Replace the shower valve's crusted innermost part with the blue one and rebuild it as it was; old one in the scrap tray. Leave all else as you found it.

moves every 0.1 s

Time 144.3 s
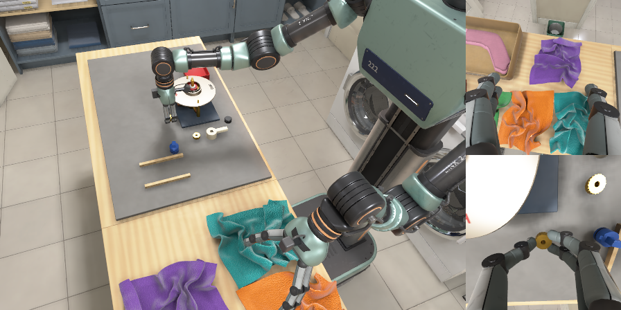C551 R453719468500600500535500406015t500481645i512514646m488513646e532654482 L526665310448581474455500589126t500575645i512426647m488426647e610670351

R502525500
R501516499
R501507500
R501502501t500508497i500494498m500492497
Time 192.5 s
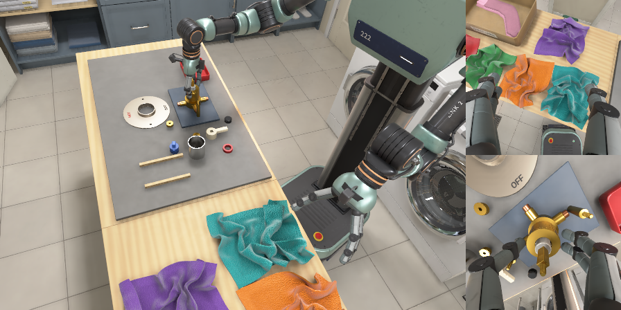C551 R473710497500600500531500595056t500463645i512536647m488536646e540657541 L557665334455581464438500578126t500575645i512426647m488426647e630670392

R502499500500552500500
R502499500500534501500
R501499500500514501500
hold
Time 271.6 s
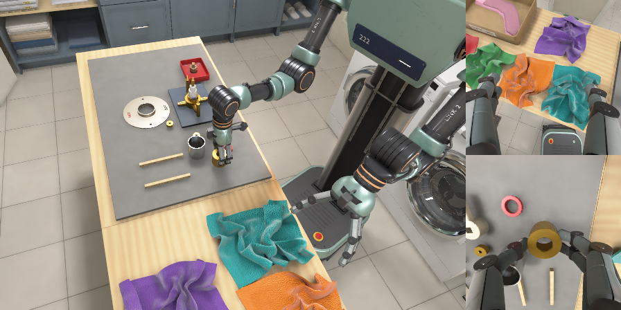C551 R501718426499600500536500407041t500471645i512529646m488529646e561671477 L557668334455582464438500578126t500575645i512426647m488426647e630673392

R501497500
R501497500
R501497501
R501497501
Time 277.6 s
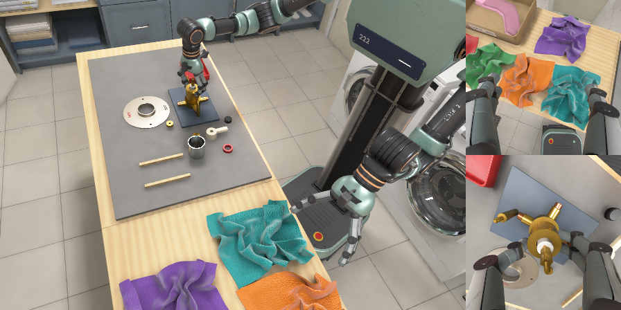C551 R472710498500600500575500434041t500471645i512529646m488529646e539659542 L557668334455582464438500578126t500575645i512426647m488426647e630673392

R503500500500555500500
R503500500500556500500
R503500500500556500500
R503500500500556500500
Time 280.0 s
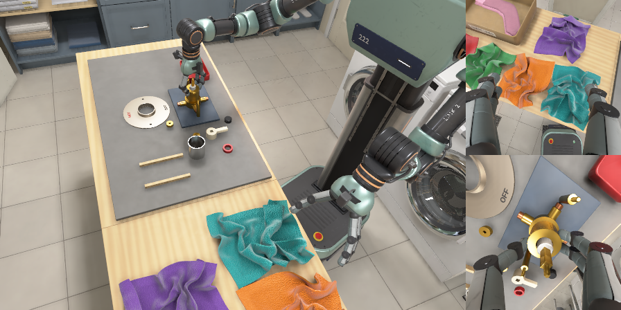C551 R473710497500600500562500579041t500471645i512529646m488529646e539659541 L556668334455582464438500578126t500575645i512426647m488426647e630673392

hold
hold
hold
R502496500500499501500t500519494i500484496m500485497
R502497500500496501500t500499500i500499500m500499500
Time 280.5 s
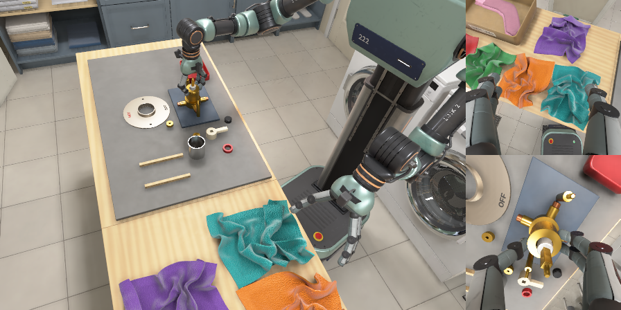C551 R473710497500600500565500576042t500471645i512529647m488529646e539659541 L556668334455582464438500578126t500575645i512426647m488426647e630673392

R503497500500487500500t500498500i500501500m500501500
R503498501499476500500t500498500i500503500m500503500
R502498501499462500500t500498500i500503500m500504500
R502500501500451500500t500496500i500505500m500505500
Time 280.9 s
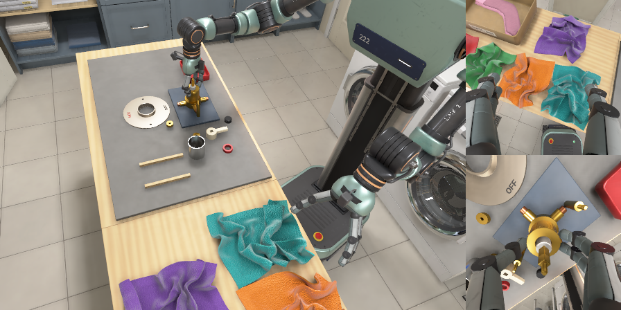C551 R473710497500600500528500596049t500467645i512532647m488533647e539659542 L557668334455581464438500578126t500575645i512426647m488426647e630673392

R502500500500445500500t500495500
R502499500500444500500t500495500
R501498500500443501500t500498500
R501498500500443501500
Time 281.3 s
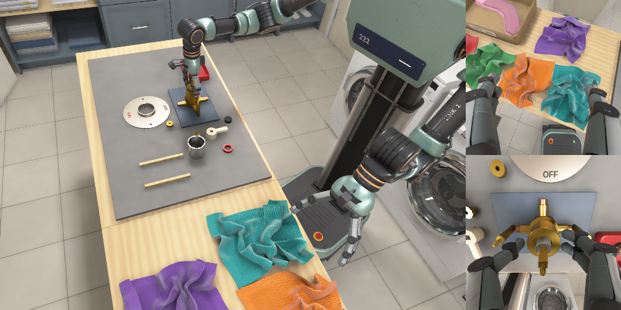C551 R473710497500600500451500587056t500462645i512536647m488536647e539659542 L557668334455582464438500578126t500575645i512426647m488426647e630673392

R502499500500443500500
R502499500500444500500
R501499500500443500500
R501499500500444500500
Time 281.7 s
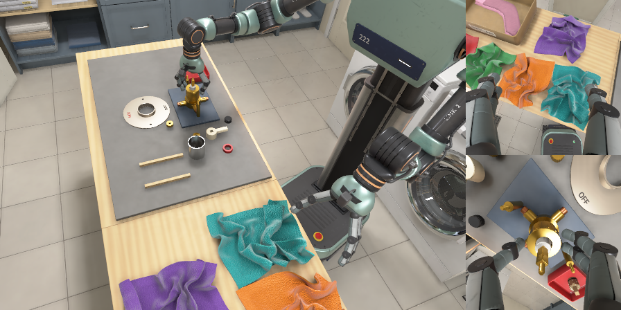C551 R473710497500600500406500535056t500462645i512536647m488536647e539659542 L557668334455581464438500578126t500575645i512426647m488426647e630673392

R501499500500444500500
R502499500500444500500
R502498500500443501500
R501498500500444501500
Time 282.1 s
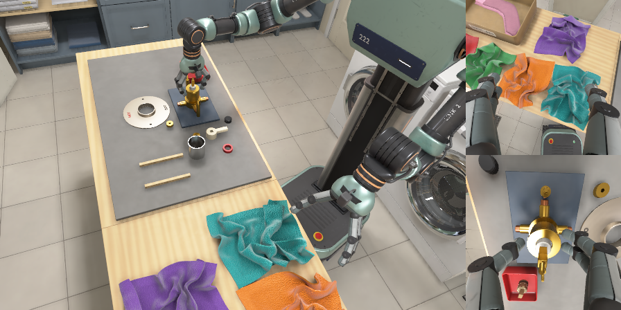C551 R473710497500600500415499448056t500462645i512536647m488536647e539659542 L557668334455581464438500578126t500575645i512426647m488426647e630673392

R501498500500443500500
R501499500500444500500
R501499500500443500500
R501499500500443500500
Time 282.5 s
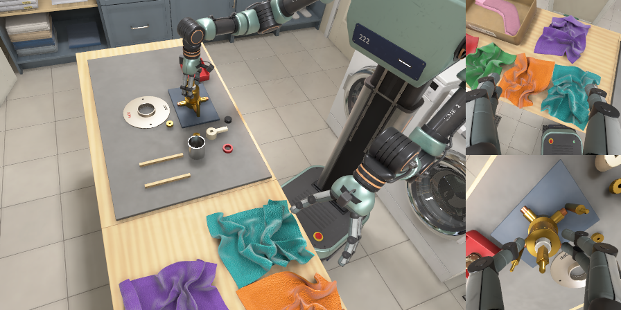C551 R473710497500600500468500405056t500462645i512536647m488536647e539659542 L557668334455581464438500578126t500575645i512426647m488426647e630673392

R502498500500443500500
R502499500500443501500
R502499500500444501500
R501499500500445500500
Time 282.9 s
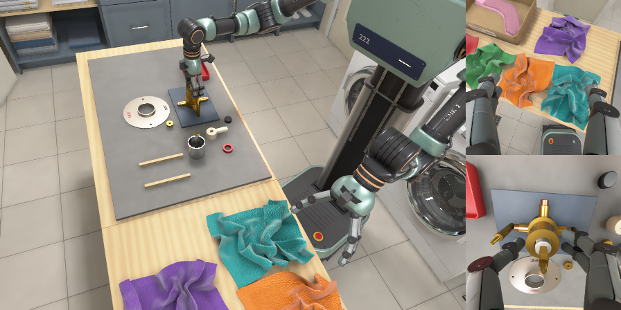C551 R473710497500600500556500417056t500462645i512536647m488536647e539659542 L557668334455581464438500578126t500575645i512426647m488426647e630673392

R501498500501443500500
R501498500500444501500
R501498500500443501500
R502499501500444500500
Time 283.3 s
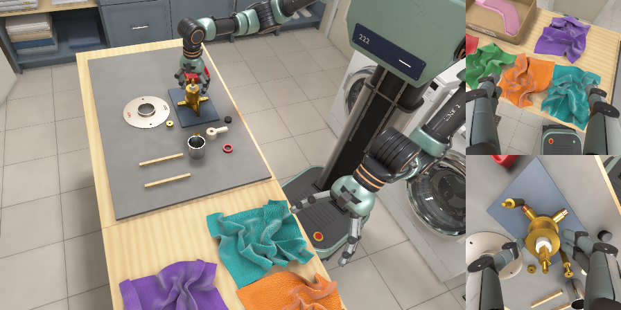C551 R473710497500600500598500483056t500462645i512536647m488536647e539659542 L557668334455582464438500578126t500575645i512426647m488426647e630673392

R502499500500444500500
R501499500500448500500
R501499500500467500500
R501498500500486500500
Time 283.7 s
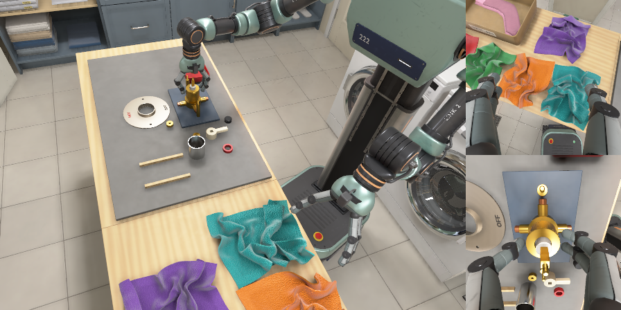C551 R473710497500600500592500539056t500462645i512536647m488536647e539659542 L557668334455581464438500578126t500575645i512426647m488426647e630673392

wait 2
R502499500
hold
Rt500505500i500495500m500495500
R501499500500501501500
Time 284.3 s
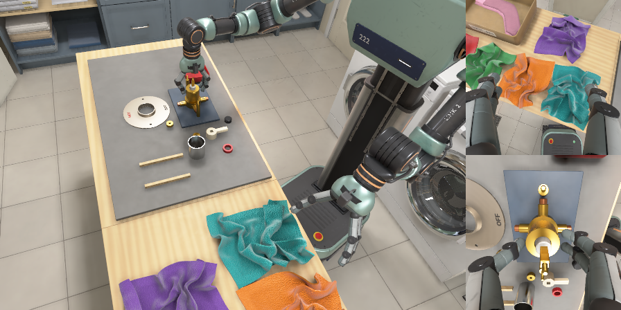C551 R473710497500600500591500541053t500464645i512535647m488534647e539659542 L557668334455581464438500578126t500575645i512426647m488426647e630673392

Ri500495500m500495500
R501498500500502500500t500504500i500495500m500495500
Rt500505500i500495500m500495500
R501499500500503500500t500499500i500495500m500495500
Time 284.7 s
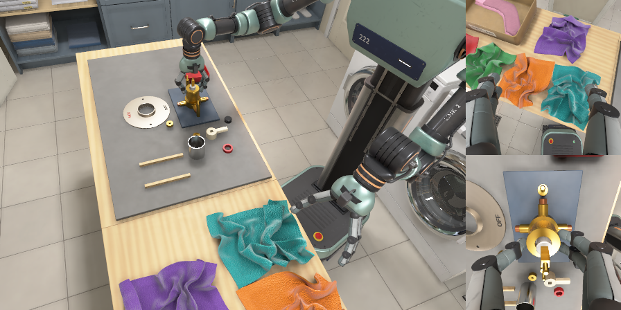C551 R473710497500600500592500539045t500468645i512530647m488529647e539659542 L557668334455582464438500578126t500575645i512426647m488426647e630673392

R502499500500508500500t500504499i500496499m500497499
R502499500500514500500t500515496i500488497m500489497
R501499500500526500500t500527491i500481494m500482494
R501499500500542500500t500530490i500479494m500480494
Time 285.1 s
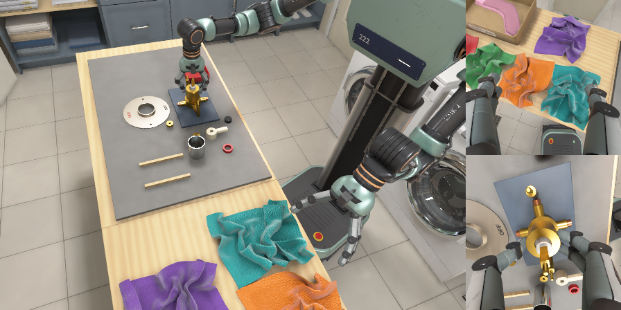C551 R473710497500600500598500519042t500469645i512528646m488528646e539659542 L557668334455581464438500578126t500575645i512426647m488426647e630673392

R501498500500552500500t500529490i500478494m500479494
R502498500500557500500i500478493
R502498500500556500500
R502498500500557500500
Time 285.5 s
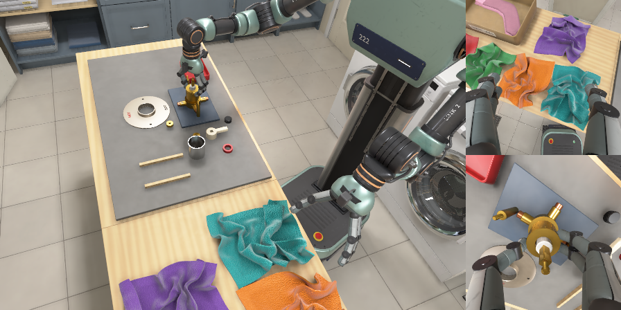C551 R473710497500600500584500445041t500469645i512528646m488528646e539659542 L556668334455582464438500578126t500575645i512426647m488426647e630673392

R502498500500556500500
R502498500500556500500
R502498500500558500500
R502498500500557500500
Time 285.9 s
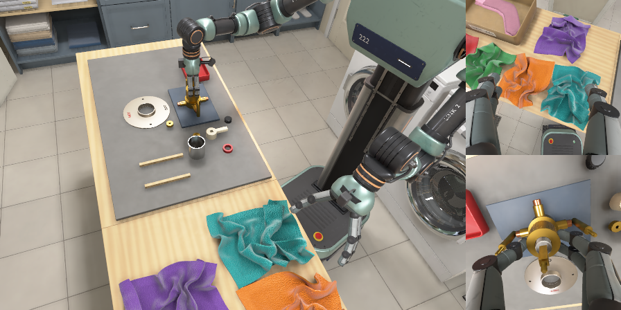C551 R473710498500600500509500400041t500470645i512528646m488528646e539659542 L556668334455582464438500578126t500575645i512426647m488426647e630673392

R502498500500557500500
R502498500500556500500
R502498499500556500500
R502499499500556500500
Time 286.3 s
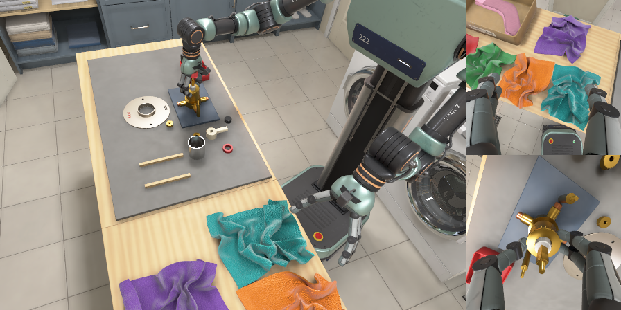C551 R473710498500600500442500418041t500470645i512528646m488528646e539659542 L556668334455582464438500578126t500575645i512426647m488426647e630673392

R502499499500557500500
R502498499500556500500
R502498499500556500500
R502499499500556500500
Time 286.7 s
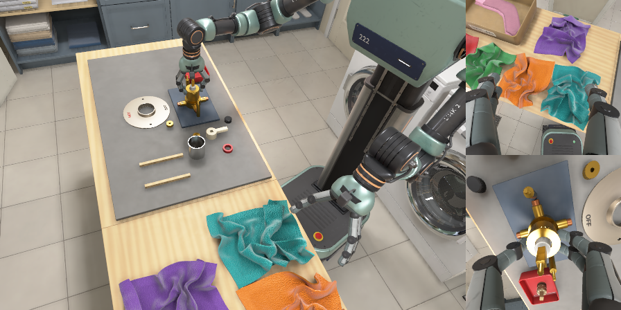C551 R473710498500600500400500495041t500470645i512528646m488528646e539659542 L556668334455582464438500578126t500575645i512426647m488426647e630673392

R502499499500556500500
R502498499500557500500
R502498499500556500500
R501499499500556500500
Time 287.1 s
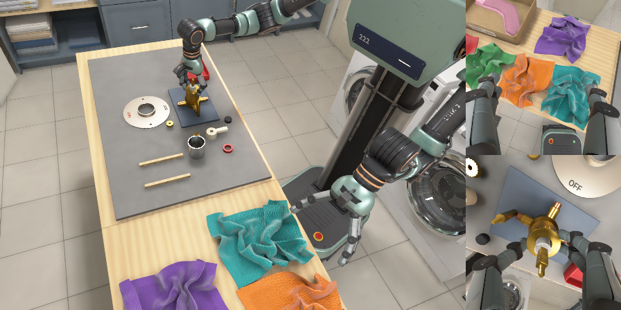C551 R473710498500600500427500568041t500470645i512528646m488528646e539659541 L556668334455582464438500578126t500575645i512426647m488426647e630673392

R501499499500557500500
R501498500500557501500
R501499500500557501500
R501499500500556500500
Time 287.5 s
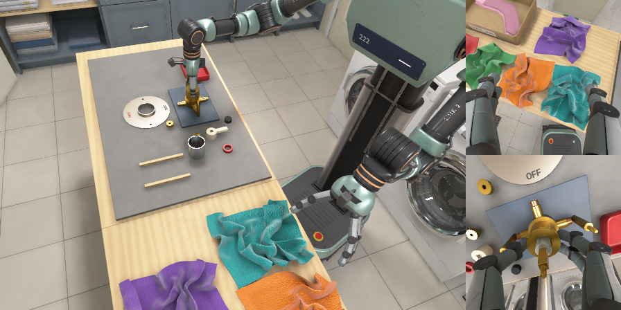C551 R473711497500600500490500599041t500470645i512528646m488528646e539659541 L557668334455581464438500578126t500575645i512426647m488426647e630673392

R501499500499556500500
R501499500500558500500
R501499500500544500500
R501499500500522500500
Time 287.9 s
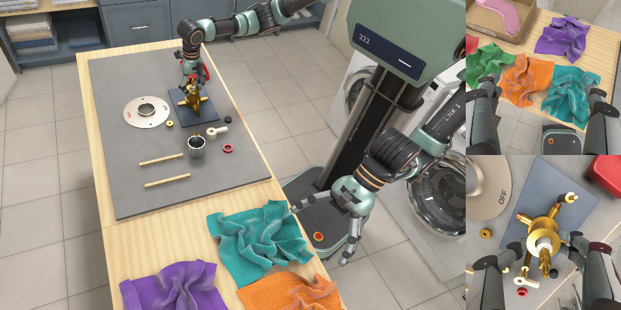C551 R473711497500600500563500578041t500470645i512528646m488528646e539659541 L557668334455581464438500578126t500575645i512426647m488426647e630673392

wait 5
R501498501
hold
hold
Rt500515496i500488497m500489497
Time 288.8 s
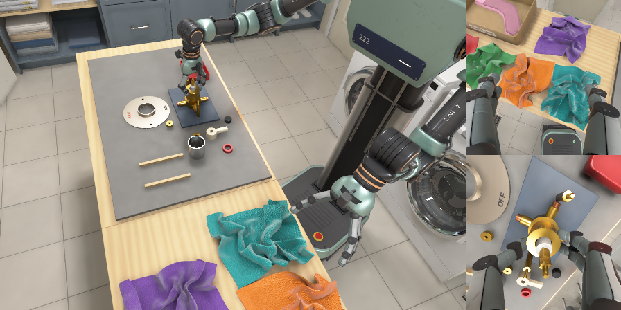C551 R473711497500600500564500577041t500470645i512528646m488528646e539659541 L557668334455582464438500578126t500575645i512426647m488426647e630673392

R501498501500497501500t500499500i500499500m500499500
R501498501500487501500t500498500i500501500m500501500
R501498500500476500500t500498500i500503500m500503500
R501499500500462500500t500498500i500504500m500504500
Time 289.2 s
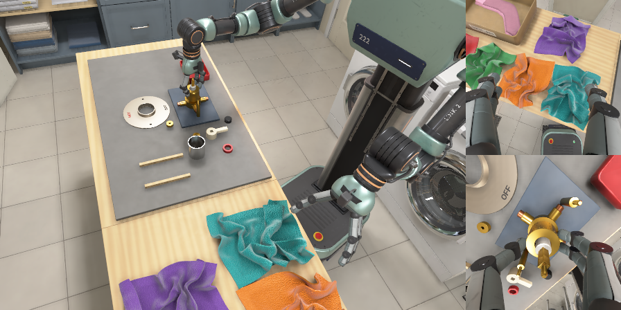C551 R473710498500600500545500590047t500466645i512530647m488530646e539659542 L557668334455581464438500578126t500575645i512426647m488426647e630673392

R501499500500451500500t500496500i500506500m500507500
R502499500500445500500t500495500i500505500
R502498500500444500500t500497500m500504500
R502499500500443500500t500499500
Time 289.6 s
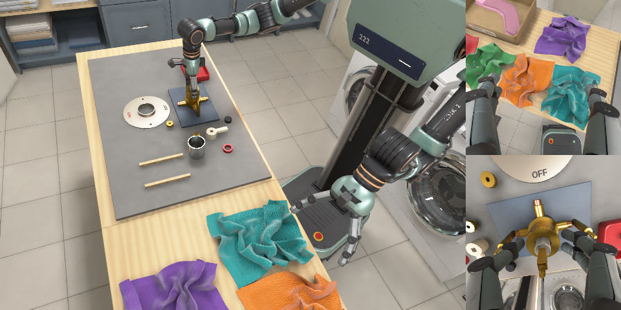C551 R473710498500600500468500595056t500462645i512535647m488536646e539659542 L557668334455581464438500578126t500575645i512426647m488426647e630673392

R501499500500444500500
R501499500500445500500
R501498500500444500500
R502498500500444500500
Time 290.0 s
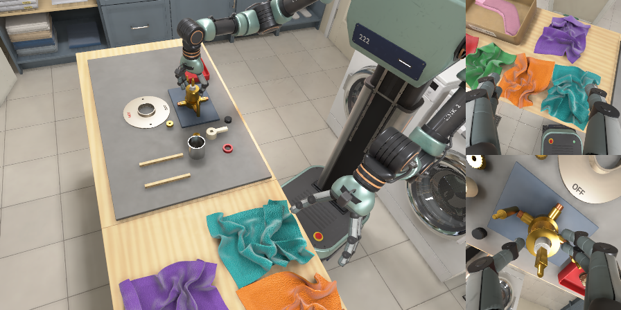C551 R473710498500600500410500543056t500462645i512536647m488536646e539659542 L557668334455582464438500578126t500575645i512426647m488426647e630673392

R502499500500444500500
R501499500500444500500
R501499500500443500500
R501498500500444500500
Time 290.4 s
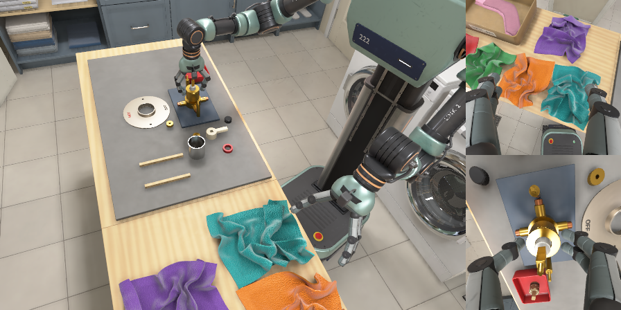C551 R473710498500600500406500466056t500462645i512536647m488536646e539659541 L557668334455581464438500578126t500575645i512426647m488426647e630673392

R502499500500444500500
R501499500500443500500
R501499500500443500500
R501498500500444500500
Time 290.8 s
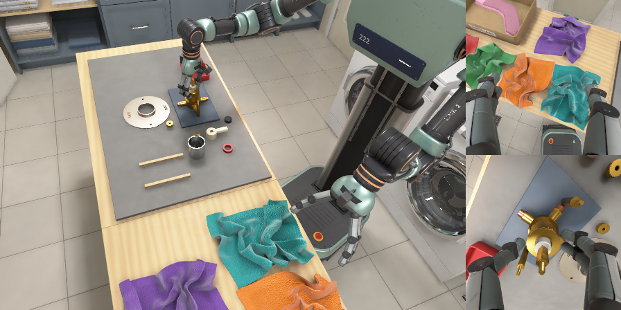C551 R473711498500600500459500409056t500462645i512536647m488536646e539659541 L557668334455581464438500578126t500575645i512426647m488426647e630673392

R502498500500444500500
R501498500500443500500
R501499500500443500500
R501499500500444500500
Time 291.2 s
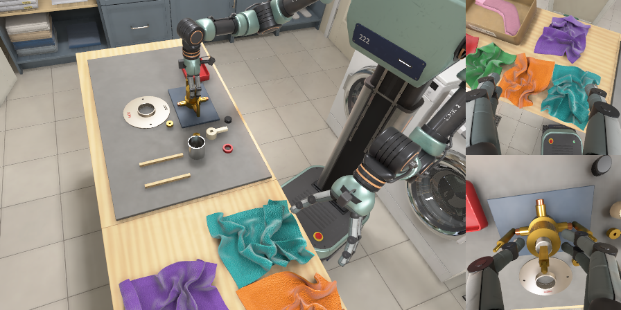C551 R473710498500600500538500407056t500462645i512536647m488536646e539659541 L557668334455581464438500578126t500575645i512426647m488426647e630673392

R502499500500445501500
R502499500500443501500
R502498500500443500500
R501498500500444500500
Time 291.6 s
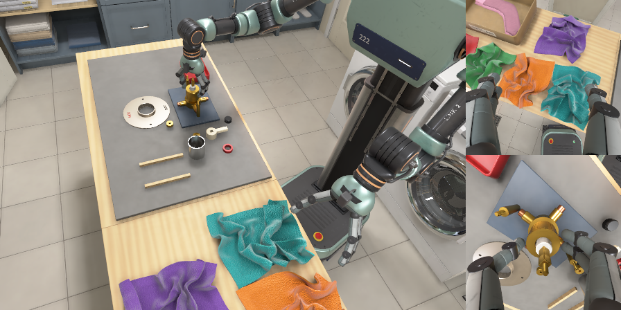C551 R473710498500600500593500464056t500462645i512536647m488536646e539659542 L557668334455581464438500578126t500575645i512426647m488426647e630673392

R501499500500444500500
R501499500500445500500
R501499500500448500500
R501498500500466500500
